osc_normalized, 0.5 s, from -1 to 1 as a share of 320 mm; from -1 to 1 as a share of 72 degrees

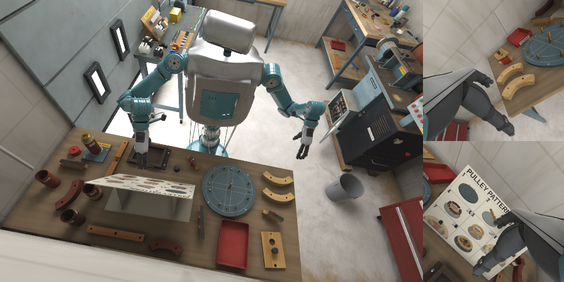R 472 -314 1115, 0 0 -100, 100 0 0, 96, tips 15 -12 123, 21 106 124, 4 106 125. L 325 430 1072, 0 0 -100, -100 0 0, 96, tips 15 12 123, 21 -106 124, 4 -106 125. Base. Camera 867 -98 1877, -55 7 -83, -4 99 11

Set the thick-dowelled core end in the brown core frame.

[0.000, 0.000, 0.000, 0.000, 0.000, 0.000, -1.00, 0.000, 0.000, 0.000, 0.000, 0.000, 0.000, 0.000, 0.000, 0.000, 0.204, -0.285, 0.000, -0.003, 0.000, -0.124, -0.40, 0.001, -0.060, 0.005, 0.000, 0.062, 0.004, 0.000, 0.063, 0.000, 0.000, 0.000, 0.000]
